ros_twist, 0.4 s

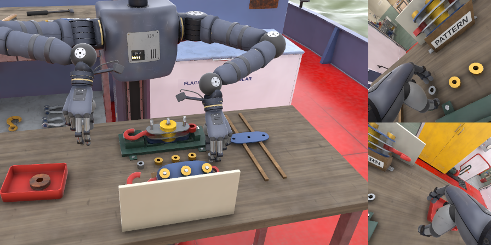R 479 -270 129, 0 0 -100, 94 -35 0, 64, tips 15 7 125, 24 86 126, 6 86 125, -10 41 66, -22 39 59. L 553 100 24, 0 0 -100, -99 11 0, 46, tips 15 -16 125, 23 -76 125, 7 -76 126, -10 -40 66, -21 -39 59. Base. Camera 1387 -341 734, -78 32 -54, 35 93 4

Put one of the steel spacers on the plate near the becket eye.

right_twist: {linear: {x: 0.000, y: 0.000, z: 0.000}, angular: {x: 0.00, y: 0.00, z: 0.00}}
right_gripper: {position: 0.064}
right_thumb: {thumb_x: 0.000, thumb_y: 0.000, thumb_z: 0.000}
right_index: {index_x: 0.000, index_y: 0.000, index_z: 0.000}
right_middle: {middle_x: 0.000, middle_y: 0.000, middle_z: 0.000}
right_ring: {ring_x: 0.000, ring_y: 0.000, ring_z: 0.000}
right_little: {little_x: 0.000, little_y: 0.000, little_z: 0.000}
left_twist: {linear: {x: -0.001, y: 0.000, z: -0.009}, angular: {x: 0.00, y: 0.00, z: 0.00}}
left_gripper: {position: 0.036}
left_thumb: {thumb_x: 0.000, thumb_y: -0.010, thumb_z: -0.002}
left_index: {index_x: 0.000, index_y: 0.009, index_z: -0.001}
left_middle: {middle_x: -0.001, middle_y: 0.013, middle_z: -0.002}
left_ring: {ring_x: 0.000, ring_y: 0.000, ring_z: 0.000}
left_little: {little_x: 0.000, little_y: 0.000, little_z: 0.000}
cmd_vel: {linear: {x: 0.000, y: 0.000}, angular: {z: 0.000}}
